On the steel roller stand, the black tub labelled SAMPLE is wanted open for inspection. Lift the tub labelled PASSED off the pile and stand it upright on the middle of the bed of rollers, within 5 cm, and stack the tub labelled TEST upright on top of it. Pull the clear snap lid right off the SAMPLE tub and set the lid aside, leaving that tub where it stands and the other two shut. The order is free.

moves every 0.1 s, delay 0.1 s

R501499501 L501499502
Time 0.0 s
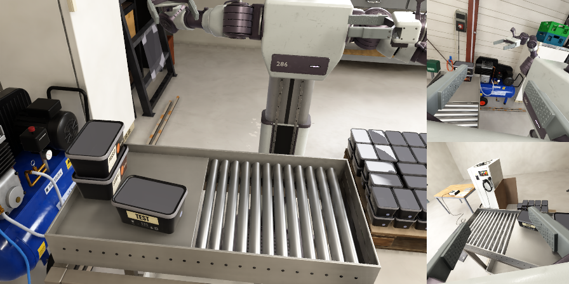C536 R479580505532529410406500467104e467609609 L587572469405507530531504595104e697612473

R501501501 L501501502
R501506502e500506500 L501506501e500506500
R500512502e500513500 L500512501e500513499
R500518502e500520500 L500518501e499520499
R500523501e501523500 L500523501e500523501
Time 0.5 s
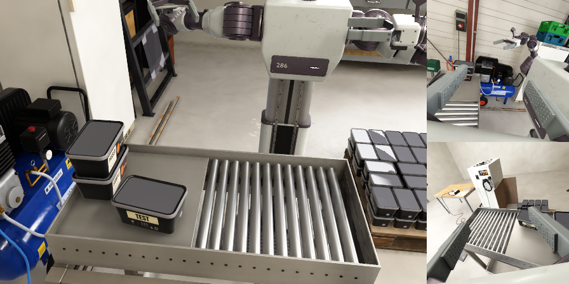C536 R479582505532529410406500467104e467612609 L587575469405507530531504595104e698614473

R501528501e503526501 L501528501e502525504
R501526501e502525501 L501526502e502524503
R501522502e500523501 L501523502e501523501
R500523502e500523500 L501523502e500524499
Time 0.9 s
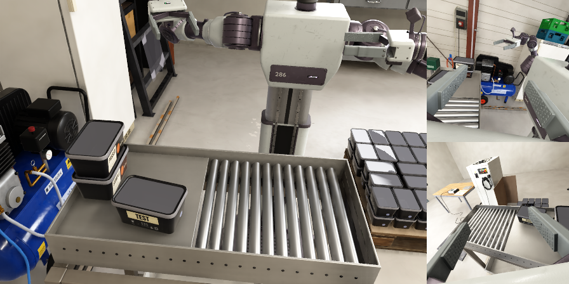C536 R479592505532529410406500467104e468621610 L587585469405507530531504595104e698623474

R500524501e500525500 L501524501e500525500
R500524501e500525500 L500523501e500524500
R501523501e500524500 L500523501e500524500
R501523502e500524500 L500524502e500524500
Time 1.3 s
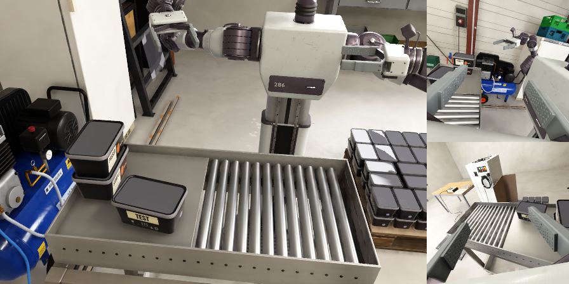C536 R479601505532529410406500467104e467630610 L587594469405507530531504595104e698632474

R501522502e500523500 L501523502e500524500
R501522501e500523500 L501522502e500524499
R500523501e500524500 L501523501e499524499
R500522501e499523500 L501521501e499523499
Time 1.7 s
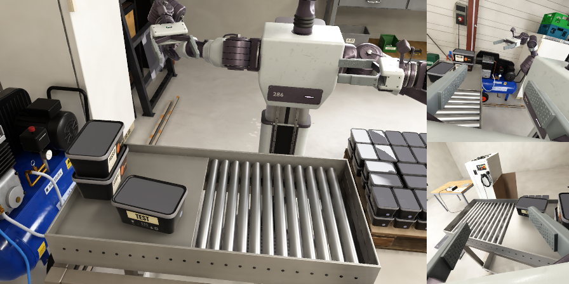C536 R479610505532529410406500467104e468640610 L587603469405507530531504595104e698642474

R500523501e500524500 L500523501e500523500
R501523501e500524500 L500523501e500523500
R501522502e500523500 L500522501e500523500
R501517502e498519499 L501517501e499521498
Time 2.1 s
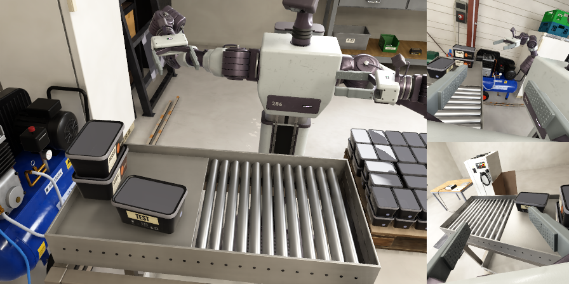C536 R479620505532529410406500467104e467649610 L587612469405507530531504595104e698651474

R501511501e497513499 L501511502e499515497
L501505502e499508498
R500501501
hold
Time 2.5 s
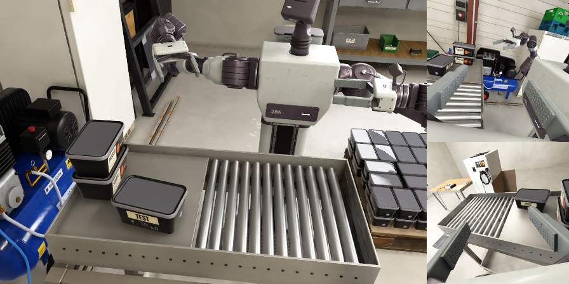C536 R479625505532529410406500467104e467654609 L587617469405507530531504595104e697657473

hold
hold
L499500500
R497501499501501500500 L494503496500500499500
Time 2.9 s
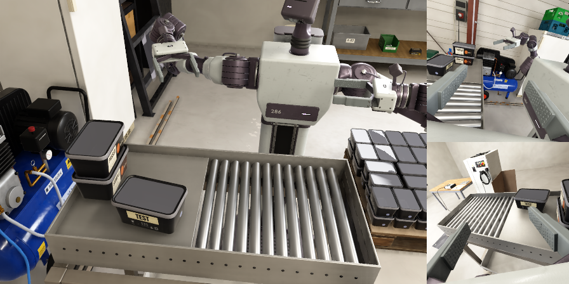C536 R479625505532529410406500467104e467654610 L587617469405507530531504595104e697657473

R493503497502502500500 L486507491499500498500
R488505495503503501500 L477512485499499497500
R485506494504504501500 L470515480499499496500
R481507492505505501500 L463519475499499494500
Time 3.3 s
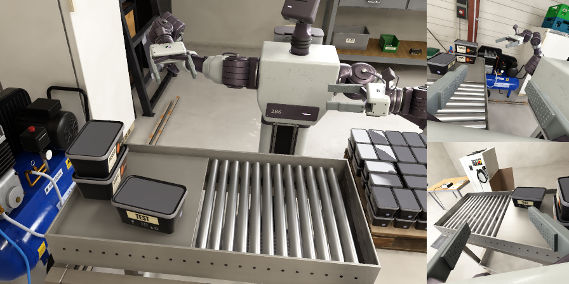C536 R476626503529532410405500469104e466652609 L581621465405510530530504595104e693657468

R479508491505506500500 L457521471498499493500
R475510489506507501500 L454523469498498493500
R472511488507508501500 L453524468498498493500
R470512487508509501500 L453524469498498493500
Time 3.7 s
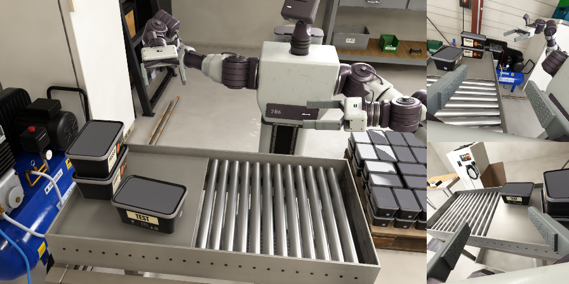C536 R467630499522539411403502477104e464646608 L564629454406518529530503595104e679655455

R469512487509509501500 L453524468497498493500
R468512487509509501500 L453524467497497493500
R468512486509510502500 L453524467498497493500
R469512486508510502500e486482482 L454524467498498493500
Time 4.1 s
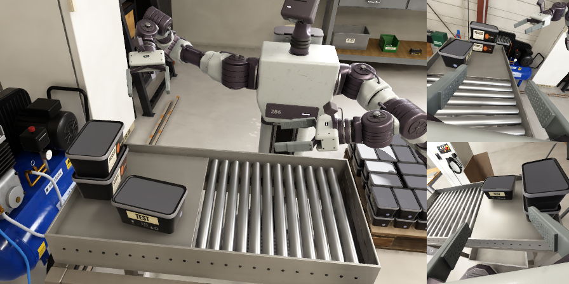C536 R454635494511550414401503489104e460637605 L545638442408528526528504596104e662652445

R469512487508510502500 L454524467498498493500
R470512487508509501500 L454523467498498493500
R471511488508509501500 L453523467498497493500
R474509489507508501500 L453523467498497493500
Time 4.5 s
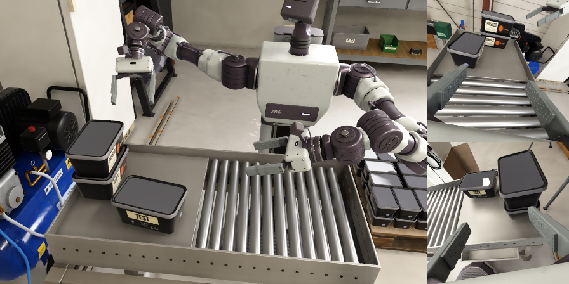C536 R442640488500559419400502501104e455630598 L526648430410537525528503596104e644646439

R478508491506507501500e492484483 L454523467497498493500
R482507493505505501500e496483489 L455523467497498493500
R485505495504505501500e497485490 L456522468498498493500
R487504496504504501500e496489490 L460520472498497494500
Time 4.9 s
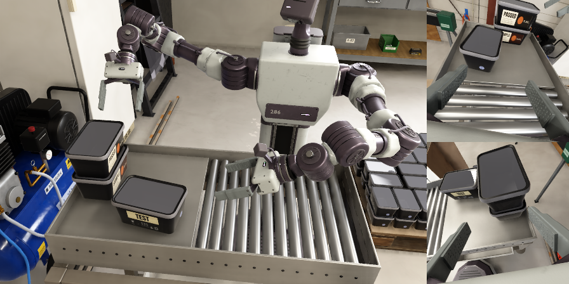C536 R433643485493566425400501510104e452624592 L508657417414546522526503596104e622638438

R490503497503503501500 L465517476498498495500
R495502498 L474513481498498496500
L481508485498498497500
L491503491
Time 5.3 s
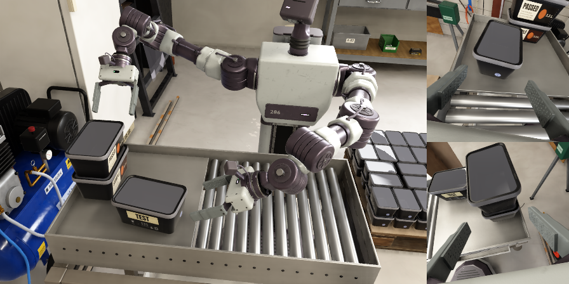C536 R428645483490568428401500513104e450620589 L494664409417552520525503597104e597628444

hold
hold
hold
hold
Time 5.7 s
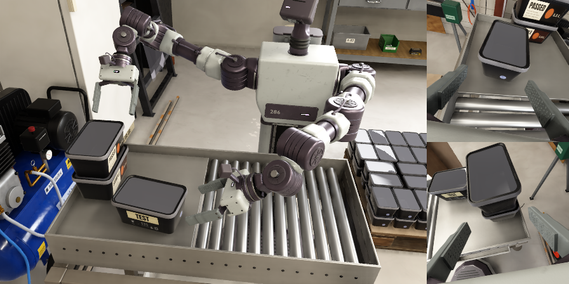C536 R429645483490568427401500513104e450620589 L493665407417553519524504597104e589626448

hold
hold
R502498502500501500500 L502499505
R502497503 L503498505
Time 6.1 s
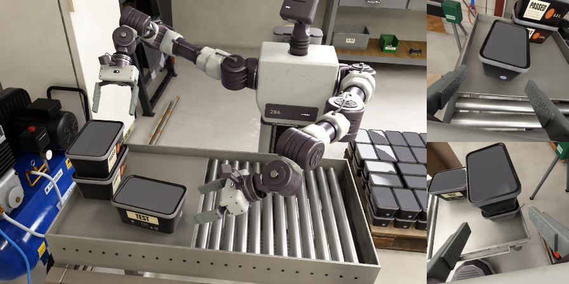C536 R429645483490568427401500513104e450621589 L492665407417553518524504597104e589626448

hold
L503498503
hold
hold
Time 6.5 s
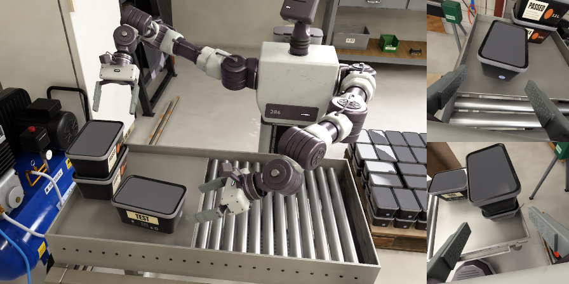C536 R429644484490568428401500514104e451620589 L493664407417553518524504597104e590627447

R501504498 L499506503
R501509495500499500500 L496513505
R500517490 L491523506
R498521487500498500500 L488527507e491517503
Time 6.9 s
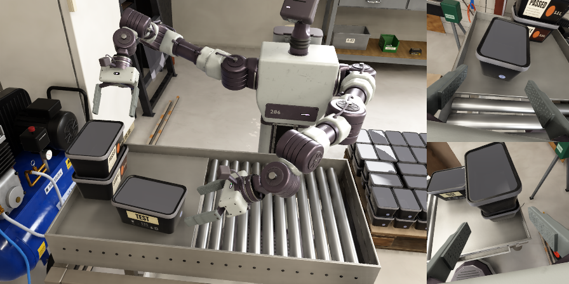C536 R429647482490568428401500513104e450621589 L491668408417553518524504597104e590628447

R497524486 L486528507e491517503
R498523486 L486524508e491515504
R500519486499499500500 L486517508e488511506
R500513486 L487511507e485508507
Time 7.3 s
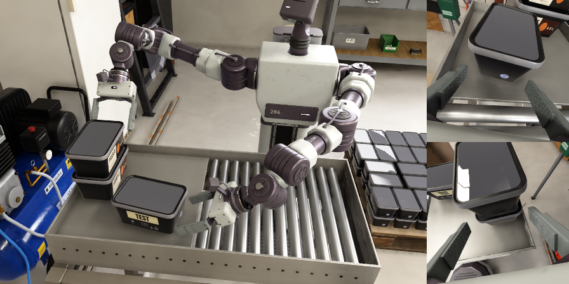C536 R427656477492568428401500512104e448624586 L485678410417553519524503597104e587634448

R500509487 L487507506e484506509
R500507487500500501500 L487506506e483506509
R500505487 L490504505e485505509
R500504488 L493503505
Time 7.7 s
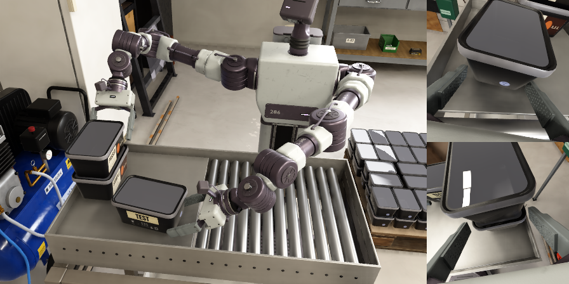C536 R427660471492568427401500511104e446625582 L480682412417553519524503597104e583636451

R500503491
R501502493
hold
hold
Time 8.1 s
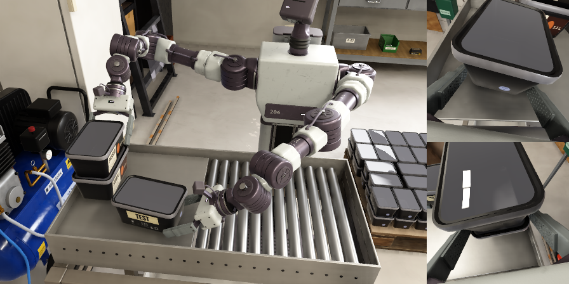C536 R426662467492568427401500511104e444626578 L478682413417553519524504597104e580637452

R502499501
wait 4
L503499502
R502498501
hold
L503499503
hold
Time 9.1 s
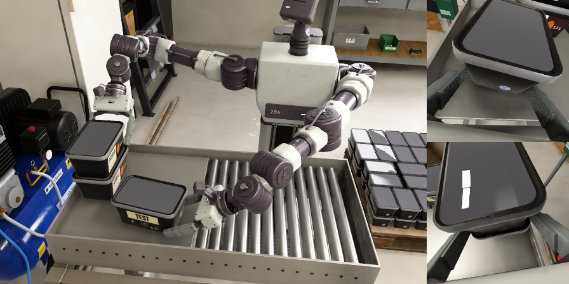C536 R426662467492568427401500511104e444626578 L478682412417553518524504597104e580637452

hold
R502499500500500500460 L503499502500500500460
R501499500500500500460 L502499502500500500460
R501499501500500500460 L502499503500500500460
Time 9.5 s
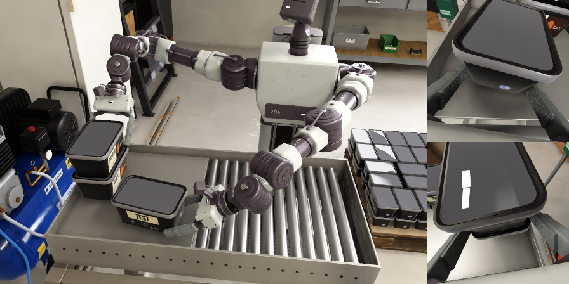C536 R426662467492568427401500511103e444626578 L478682412417553519524504597104e580637452

R501499501500500500460 L502498503500500500460
R502499501500500500490 L503498503500500500490
R502499501500500500490 L503498502500500501490
R502499501500500500490 L503499502500500501490
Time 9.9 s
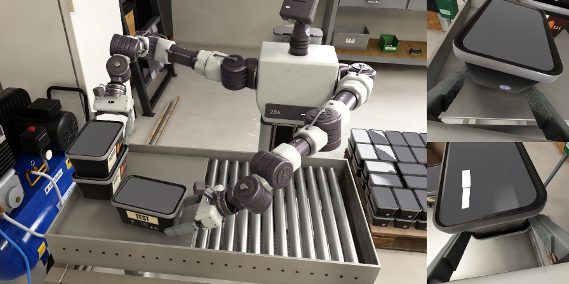C536 R426662467492568427401500511097e444626578 L478682412417553519524503597096e580637452

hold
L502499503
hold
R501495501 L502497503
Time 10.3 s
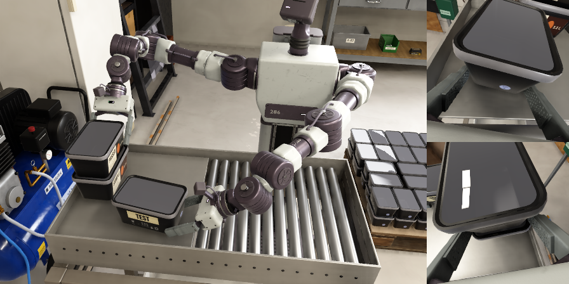C536 R426662467492568427401500511097e444626578 L478682412417553519524504597095e580637452

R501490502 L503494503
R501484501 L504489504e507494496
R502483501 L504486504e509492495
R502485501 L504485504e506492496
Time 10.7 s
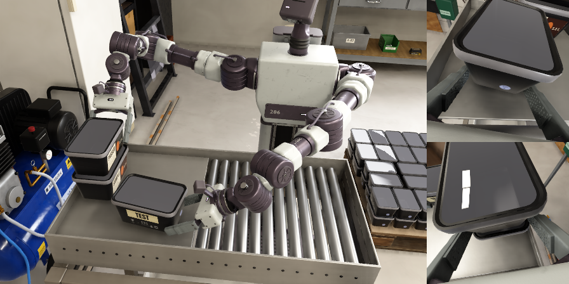C536 R426659467492568427401500511097e443626577 L478681413417553519524503597095e582636451

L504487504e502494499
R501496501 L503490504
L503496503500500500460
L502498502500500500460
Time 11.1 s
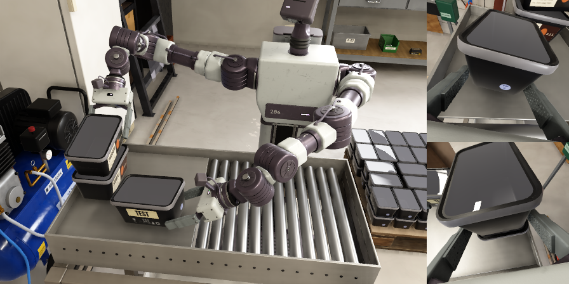C536 R426656467492568427401500511099e443626576 L479676413417553519524504597097e585633449

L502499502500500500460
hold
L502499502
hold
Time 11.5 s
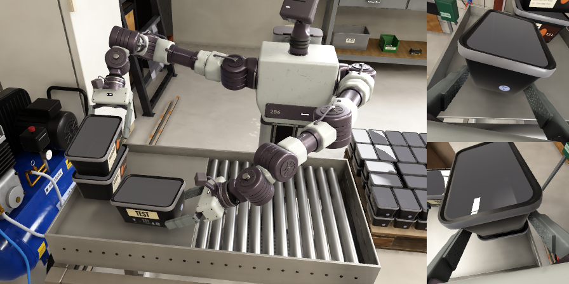C536 R426656467492568427401500511099e443626576 L479676413417553519524503597098e585633449

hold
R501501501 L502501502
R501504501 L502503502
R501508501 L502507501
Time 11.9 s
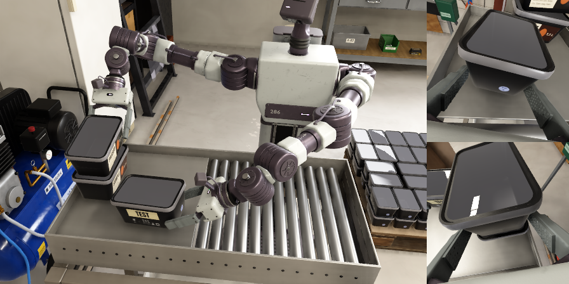C536 R426656467492568427401500511099e443626576 L479676413417553519524503597098e585633449

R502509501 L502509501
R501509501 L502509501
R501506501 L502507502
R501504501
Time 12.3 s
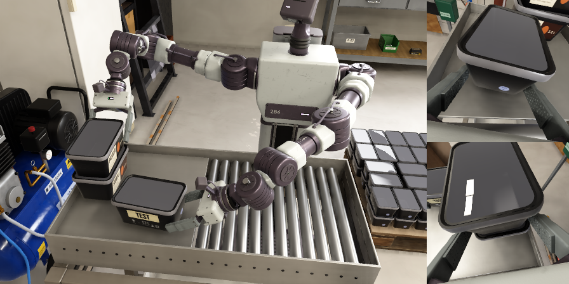C536 R426659467492568427401500511098e443626577 L479679413417552519524503597097e584635450

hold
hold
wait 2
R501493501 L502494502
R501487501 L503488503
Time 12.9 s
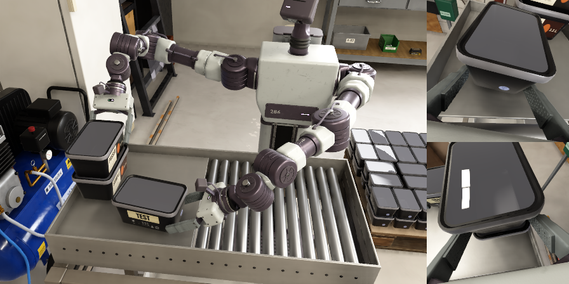C536 R426660467492568427401500511098e444626578 L479680413417552519524503597097e584636450

R502482500 L503482503
R502483501e496504490 L504482503
R502488501e497503492 L503487503
hold
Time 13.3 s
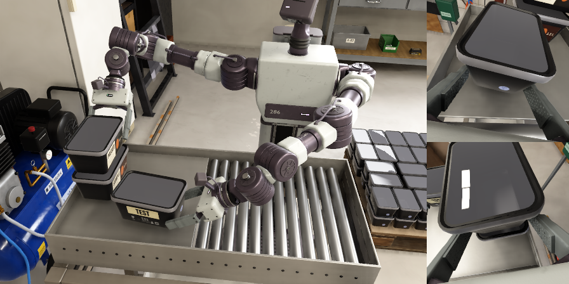C536 R426656467492568428401500511098e443626575 L479675413417553518524503597097e585632449

R501498501
hold
hold
R502497501 L502497503
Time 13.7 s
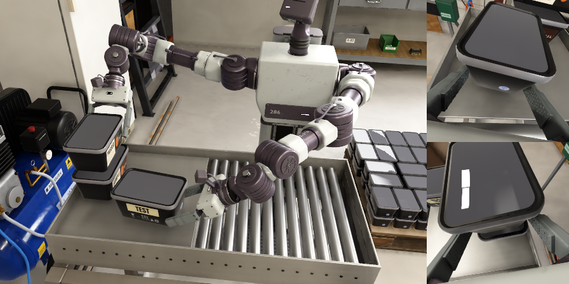C536 R426654467492568428401500511098e442626574 L479674413417553519524503597097e585631449

R502493501e499496498 L503493502e497496501
R501487501e499489498 L502487502e497490502
R501480501e499482498 L502480502e496483502
R502475501e499479497 L502476503e495480503
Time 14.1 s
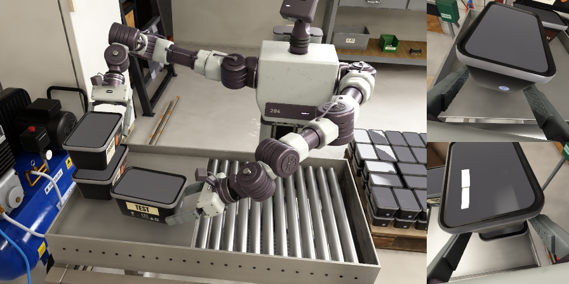C536 R426652467492568427401500511098e442624574 L479672413417553519524503597097e586629449

R502470501e498479495 L503471503e495477503
R502473501e498479496 L503473502e495478503
R501475501e499479497 L502475502e495479502
R501478501e499480498 L502479502e495481502
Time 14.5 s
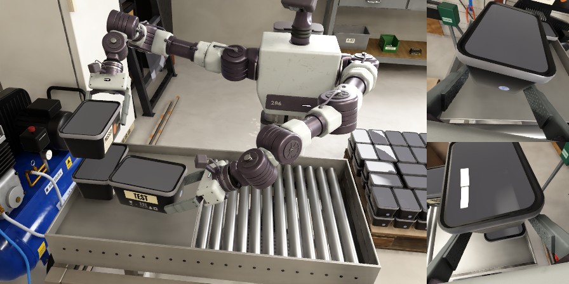C536 R426642467492568427401500511098e442616574 L479662413417553518524504597097e586620449

R501477501e499480498 L502477502e495481502
R502477501e499480498 L502478502e495481502
R502477501e499479499 L502478503e495481502
R502477501e499478498 L502477503e495480502
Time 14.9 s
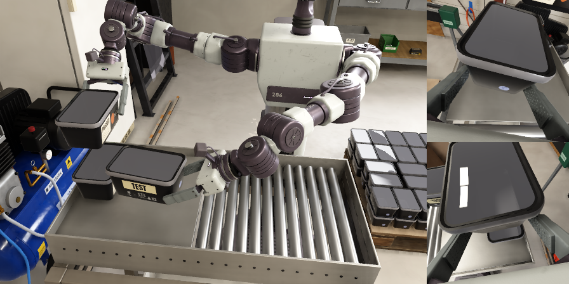C536 R426634467492568427401500511098e442608574 L479654413417553519524503597097e586612449

R502478501e499478499 L502478503e495480502
R502475501e499477498 L503476502e495478502
R502473501e499476498 L502474502e495477502
R502475501e499476498 L503474502e495478502
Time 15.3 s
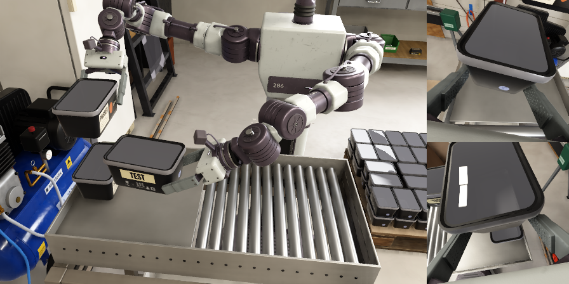C536 R426626467492568427401500511098e442599574 L479645413417553519524503597097e586603449

R502477501e499478498 L503476503e495479502
R501475501e499477498 L502475502e495478502
R501474501e499477498 L502475502e495478503
R502477501e500478499 L502477503e495480503
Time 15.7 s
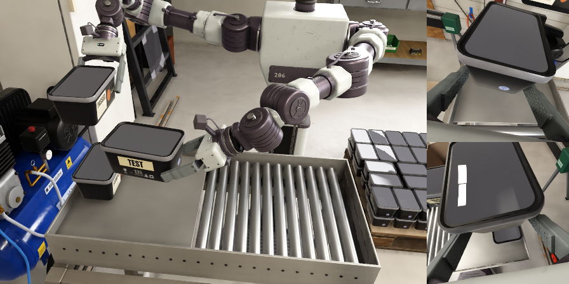C536 R426616467492568427401500511098e442590574 L479636413417553519524503597097e586594449

R502482501e500480501 L503483503e495484502
R502488501e500485501 L503489502e496489502
Le495496502
hold
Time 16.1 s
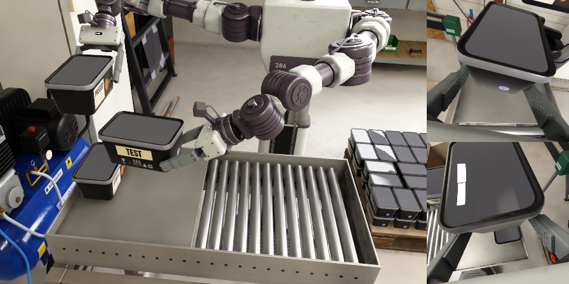C536 R426609467492568427401500511098e442582574 L479629413417553518524504597097e586586449

hold
hold
R502498502
L504498503
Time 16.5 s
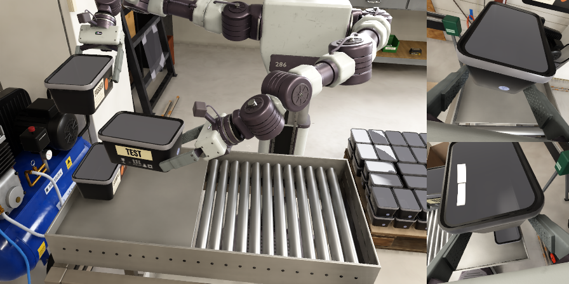C536 R426610467492568427401500511098e442581574 L479629413417553519524503597097e586586449

L510499503
L519499504500499501500
R508501498499497500500 L531499504
R516505495499494500500 L541499505500498501500
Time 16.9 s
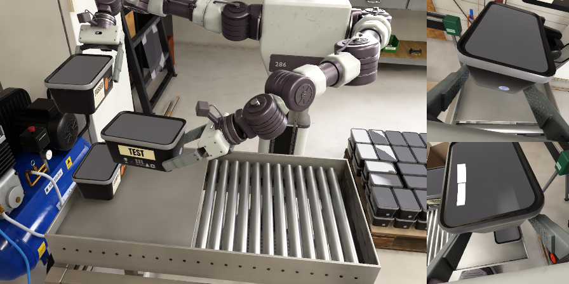C536 R426610467492568427401500511098e442581575 L482629414417553518523504597097e591586446

R525509492500491501500 L550499505e556505484
R531512490500488501500 L557499506500498500500e561505488
R539517487500485500500 L561499507e563506491
R544521485499482500500 L561500507501498500500
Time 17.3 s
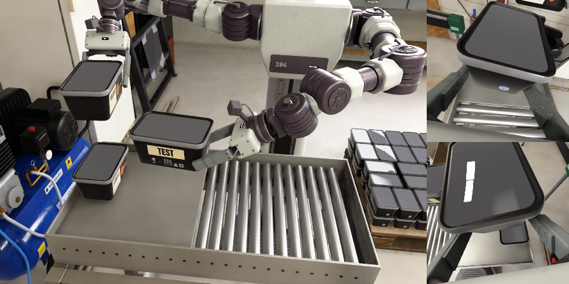C536 R434613463500568427400499500098e442582574 L499630414416553515520504598097e614587439

R548523483499480500500 L561500507501498500500
R549524483500480500500 L561500506501498500500
R550524483500480500500 L563500506500498500500
R550524484500480500500 L562500506
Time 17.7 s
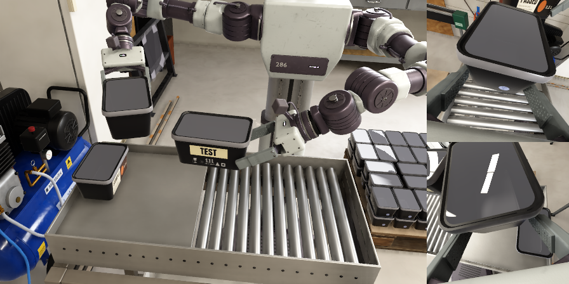C536 R451622456518568429403500475098e440585568 L523630416416553512517504598097e639589438

R550524484500479500500 L563500506500498500500
R550523485500479500500 L562500506
R549524484500479500500 L563501506501498500500
R549524484499480500500 L563501506501498500500
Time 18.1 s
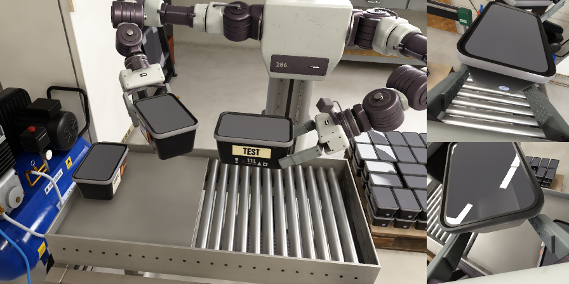C536 R470632449537569437414500449098e437590556 L546630417416553509514505599097e662590444

R549524485499480500500 L563501506501497500500
R549524486500480500500 L562500506500498501500
R549523486500479500500e507522449 L562500506500498501500
R548523485500480500500e510519446 L561500506500498500500
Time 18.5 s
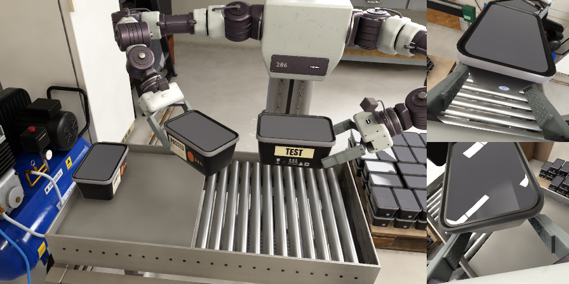C536 R488642442552568449431499428098e437598539 L570631418415553507511504599097e681591455

R547523485500480500500 L555500505
R547524486500480500500 L548500505501499500500
R546524487500480500500 L537500503501499500500
R545525487500480500500 L528500503
